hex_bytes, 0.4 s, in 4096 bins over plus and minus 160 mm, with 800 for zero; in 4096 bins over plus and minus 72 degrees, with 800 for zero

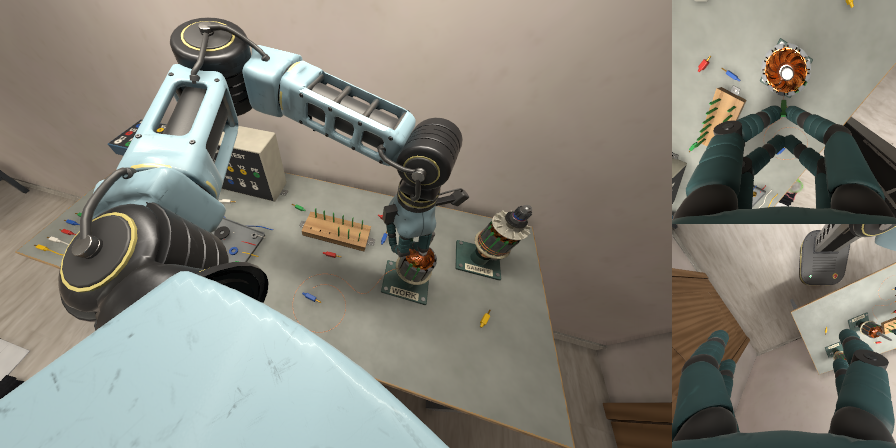R 435 59 -170, 0 100 0, -74 0 67, 112, tips 19 -66 131, 19 66 131, -19 66 131, -19 -66 131. L 133 422 261, 7 100 2, 21 1 -98, 2, tips 19 8 131, 19 -10 131, -19 -5 130, -19 7 130. Base. Head 42 54. Camera 648, 0 81 59, 100 0 0

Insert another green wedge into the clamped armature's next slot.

8028017FF8008008000008008008008008008008008008008008008008128168778068027F4FFF800800800800800800800800800800800800800800800800800
